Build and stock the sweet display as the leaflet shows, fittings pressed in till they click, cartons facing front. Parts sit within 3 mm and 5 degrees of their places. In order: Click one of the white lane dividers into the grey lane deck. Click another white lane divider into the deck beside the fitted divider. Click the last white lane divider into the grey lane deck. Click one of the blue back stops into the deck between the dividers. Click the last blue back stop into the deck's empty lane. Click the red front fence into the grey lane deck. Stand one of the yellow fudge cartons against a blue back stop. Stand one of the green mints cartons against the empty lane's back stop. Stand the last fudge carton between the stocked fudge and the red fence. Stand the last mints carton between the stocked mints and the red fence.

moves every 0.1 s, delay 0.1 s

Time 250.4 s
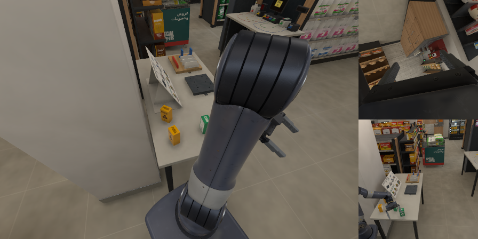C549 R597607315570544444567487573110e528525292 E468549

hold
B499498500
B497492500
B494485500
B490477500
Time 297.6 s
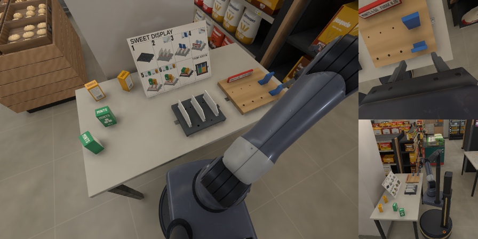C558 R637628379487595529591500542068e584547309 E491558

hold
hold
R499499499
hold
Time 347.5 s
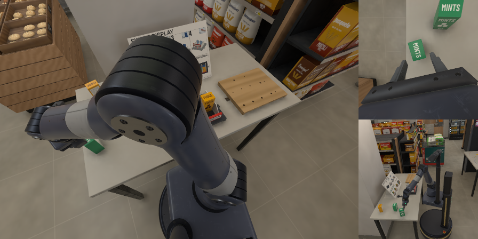C558 R412628306477594525573500568062e496529275 E491558

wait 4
R502499500
hold
hold
hold
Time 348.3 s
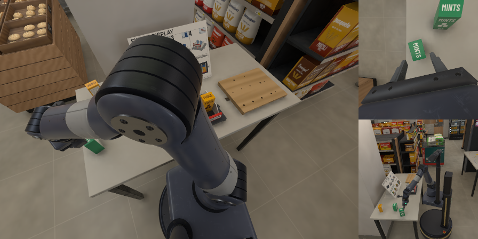C558 R412628306477594524573500568062e496529275 E491558

R498505504501501500497
R495511508
R491520512500501500497
R490525513
R493522509500500500497
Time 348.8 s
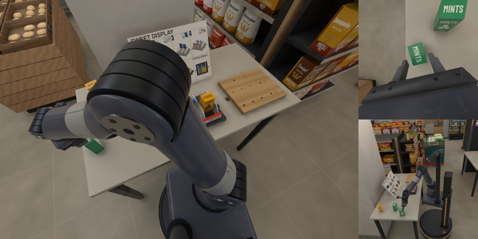C558 R410633309477594525574500568056e491532277 E491558

R498512503501500501500
R501504501501500501497
hold
R501499500500500500497
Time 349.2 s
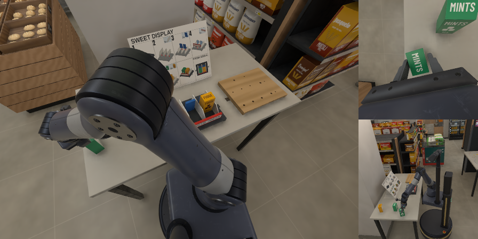C558 R408639312477594526574500567050e487535279 E491558

hold
R501499499500500500497
hold
R501500500500500500497
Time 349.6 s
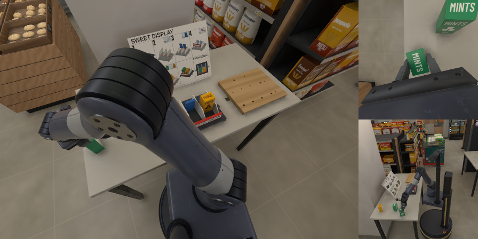C558 R408639312477594526574500567044e487535279 E491558

hold
R501500500500500500497
hold
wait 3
R501496500
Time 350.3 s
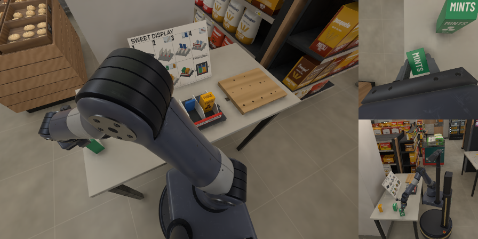C558 R408639312477594526574500567041e487535279 E491558

R501491500
R501478501
R504465502500499500500
R513454505499496500500
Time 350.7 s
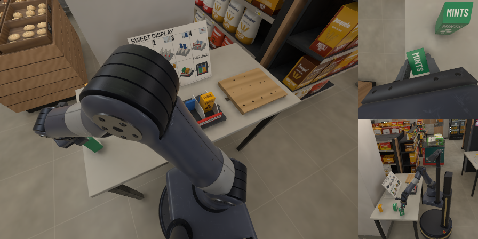C558 R408633312477594526574499568041e489533278 E491558

R524449508499493499500
R539454514499488498500
R550465517499484497500
R556479520499482497500
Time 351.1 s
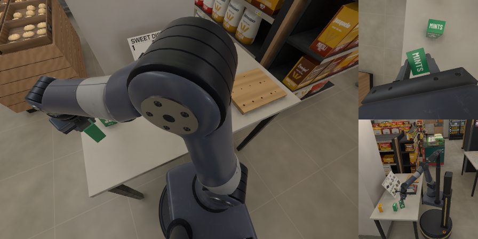C558 R421614316476595521563499577041e504526277 E491558

R557491520499481498500
R559498520499481498500
R560499520499481498500
R559500520499481499500
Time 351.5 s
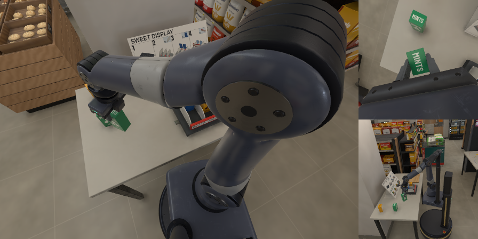C558 R445610324474596512539499592041e522521274 E491558

R559500521499481499500
R560500520499481499500
R560500520499481500500
R560500520499481500500
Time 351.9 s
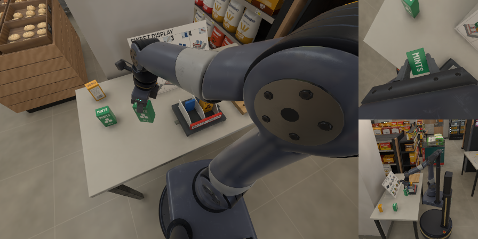C558 R470610333471596503512500599041e532520270 E491558

R559500521500481500500
R560500521500480501500
R559500521500481502500
R557501520500482502500
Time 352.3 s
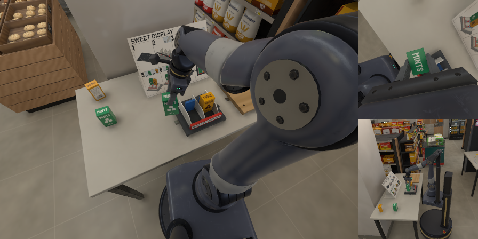C558 R495610342469595494483501599041e534520271 E491558

R554503519500483502500
R544509515499486502500
R532517511499490501500
R519524506500494500500
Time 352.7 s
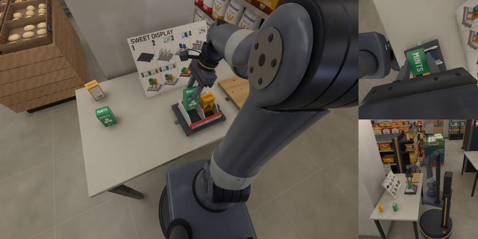C558 R515613348468594487461500592041e535521279 E491558

R507526502
R502520500
R501512500
hold
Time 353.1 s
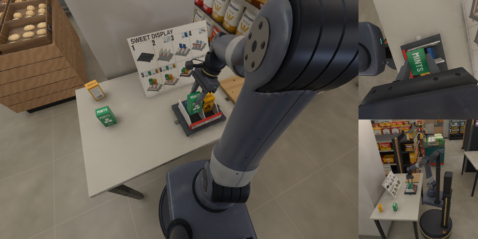C558 R519622350468594486458500591041e536522287 E491558

hold
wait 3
R499500500
hold
R500499499
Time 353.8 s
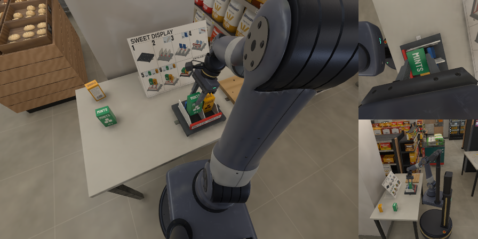C558 R518623350468594486458500591041e536522287 E491558

hold
hold
hold
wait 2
R500502501
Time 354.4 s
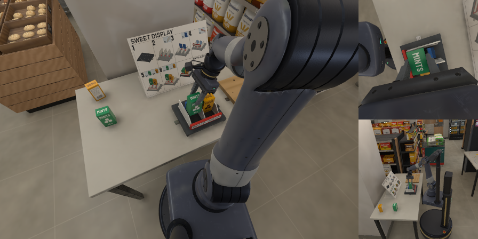C558 R518623349468594486458500591041e536522287 E491558

R500506502500499500500
R499513503
R498517504
R498517504
